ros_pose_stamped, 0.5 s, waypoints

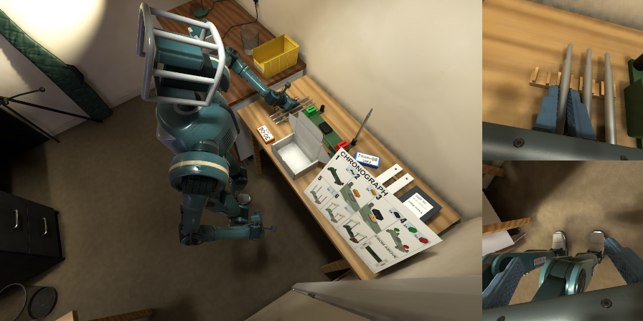R 203 -210 625, 12 43 -90, 12 -90 -41, 104. L 452 415 843, 69 35 -64, 46 -89 1, 13. Base. Camera 260 -511 1896, -11 47 -87, 99 -1 -13
right_pose: {position: {x: 0.2026, y: -0.2101, z: 0.6252}, orientation: {x: -0.973, y: -0.048, z: -0.071, w: 0.216}}
right_gripper: {position: 0.1040}
left_pose: {position: {x: 0.4524, y: 0.4150, z: 0.8429}, orientation: {x: -0.879, y: -0.216, z: -0.414, w: 0.098}}
left_gripper: {position: 0.0134}
base: {forward: 0.0000, left: 0.0000, turn_left: 0.000}

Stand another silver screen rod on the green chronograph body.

left_pose: {position: {x: 0.4524, y: 0.4151, z: 0.8555}, orientation: {x: -0.879, y: -0.218, z: -0.412, w: 0.096}}
left_gripper: {position: 0.0002}
base: {forward: 0.0002, left: 0.0000, turn_left: 0.000}
